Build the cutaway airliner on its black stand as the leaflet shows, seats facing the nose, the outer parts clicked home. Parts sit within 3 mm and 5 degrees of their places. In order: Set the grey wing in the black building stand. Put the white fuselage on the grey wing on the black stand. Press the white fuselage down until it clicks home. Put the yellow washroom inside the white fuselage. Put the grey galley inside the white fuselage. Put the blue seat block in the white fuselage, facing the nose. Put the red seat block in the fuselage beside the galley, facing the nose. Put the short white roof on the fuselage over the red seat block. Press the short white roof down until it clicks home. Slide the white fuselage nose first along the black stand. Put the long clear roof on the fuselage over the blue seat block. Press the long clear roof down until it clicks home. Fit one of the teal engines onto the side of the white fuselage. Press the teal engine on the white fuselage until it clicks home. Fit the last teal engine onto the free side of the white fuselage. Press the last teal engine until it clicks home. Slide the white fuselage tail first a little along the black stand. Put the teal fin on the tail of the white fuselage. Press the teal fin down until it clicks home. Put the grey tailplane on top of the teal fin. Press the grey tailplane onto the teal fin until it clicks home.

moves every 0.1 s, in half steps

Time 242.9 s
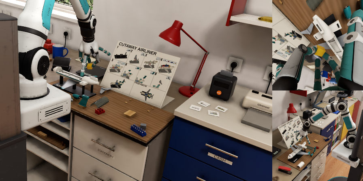C523 R456619608508594533411491545031t500483646i612464630m513520650r483524646l388463629e431500507

R472494499479450492500
R476500500474452496500
R478506500474454500500
R479512502474456500500
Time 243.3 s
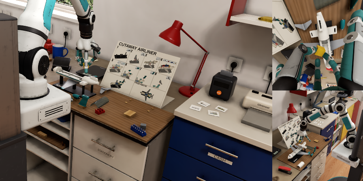C523 R450619608502599517401500511031t500483646i612464630m513520650r483524646l388463629e431503513

R484520501475456502500
R488524500477456504500
R492530499479454506500
R496532499481454507500
